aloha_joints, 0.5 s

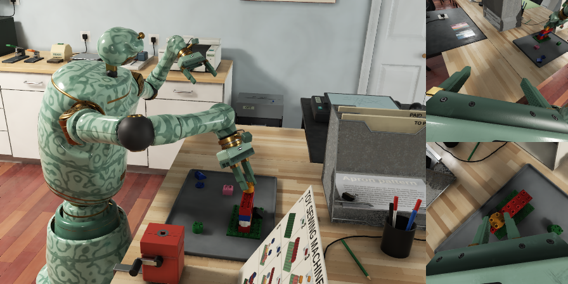R joints 125 43 -107 100 -140 99 61, 648 -274 117, 45 -28 -85, -54 -84 -1, 30. L joints 7 64 63 130 -107 108 -45, 415 378 263, 67 -48 -56, -64 -76 -11, 110. Torso joints 167. Base. Camera 677 -1387 720, -11 91 -39, 99 13 2
[0.125, 1.124, 1.093, 2.271, -1.859, 1.878, -0.789, 1.00, 2.186, 0.746, -1.867, 1.742, -2.448, 1.732, 1.066, 0.28, 0.167, 0.000, 0.000, 0.000]

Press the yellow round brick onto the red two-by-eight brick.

[0.125, 1.124, 1.093, 2.271, -1.859, 1.877, -0.789, 1.00, 2.173, 0.747, -1.869, 1.745, -2.455, 1.723, 1.076, 0.01, 0.167, 0.000, 0.000, 0.000]
